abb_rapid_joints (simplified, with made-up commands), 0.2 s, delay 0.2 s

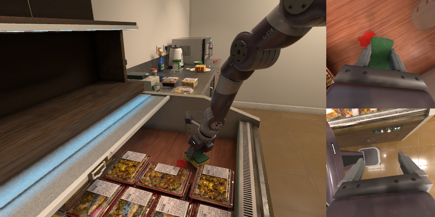R joints -19 15 -4 125 37 45 78, 352 10 467, -5 43 -90, 100 7 -2, 94. L joints 40 71 44 42 71 -5 120, 438 536 53, 26 34 -90, 80 -61 1, 49. Torso joints 863. Camera -264 406 544, 87 33 -37, 34 -94 -3
T_ROB_R: MoveAbsJ [-18.6,14.8,-3.9,125.1,37.3,44.6,77.9], v10, fine, tool0;
T_ROB_R: g_MoveTo 94.0;
T_ROB_L: MoveAbsJ [40.5,70.6,44.1,42.1,71.3,-5.1,120.0], v10, fine, tool0;
T_ROB_L: g_MoveTo 49.1;
Set_torso [862.9];

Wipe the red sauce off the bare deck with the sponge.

T_ROB_R: MoveAbsJ [-18.4,14.9,-3.9,125.0,37.3,44.6,77.8], v10, fine, tool0;
T_ROB_L: MoveAbsJ [51.8,79.4,30.6,41.9,58.9,6.8,109.0], v300, fine, tool0;
T_ROB_L: g_MoveTo 47.9;
